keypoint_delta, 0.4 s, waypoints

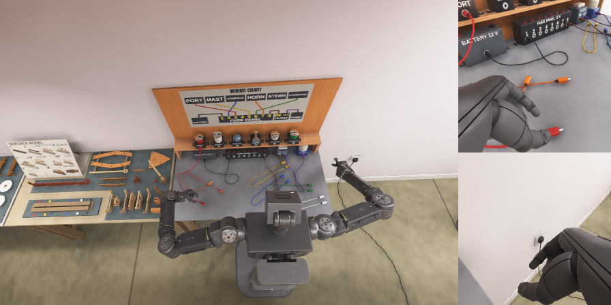R 603 1441 719, -33 81 48, 91 14 39, 12, tips 13 22 105, 13 57 106, 5 36 62, -9 33 56, -18 33 50. L -301 1444 499, 51 81 -28, -31 -13 -94, 11, tips 13 -22 105, 13 -56 106, 5 -36 62, -9 -34 56, -18 -33 50. Base. Camera 1538, -6 87 50, 100 6 0

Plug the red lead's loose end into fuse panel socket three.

R500500500496500499505501502t500500500i500500500m500500500r500500500l500500500 L503500484498506507508498514t500499500i500500500m500500499r500500500l500500500 B500500500
